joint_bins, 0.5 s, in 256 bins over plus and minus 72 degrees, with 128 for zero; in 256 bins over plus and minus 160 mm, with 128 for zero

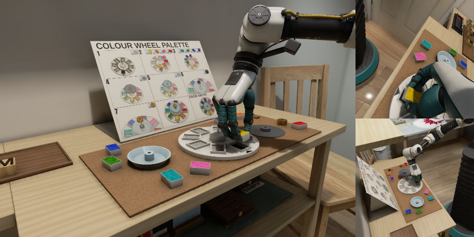R joints -3 52 103 78 -81 -52, 348 -385 61, -16 -8 -98, 44 89 -14, 25, tips 15 26 124, 24 66 126, 6 67 125, -10 41 60, -22 40 55. Torso joints 386. Base. Camera 236 162 256, 43 -86 -29, -89 -45 -1

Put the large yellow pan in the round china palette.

128 124 126 123 129 126 25 129 132 127 128 126 127 128 126 127 128 129 127 128 129 127 128 128 128 128
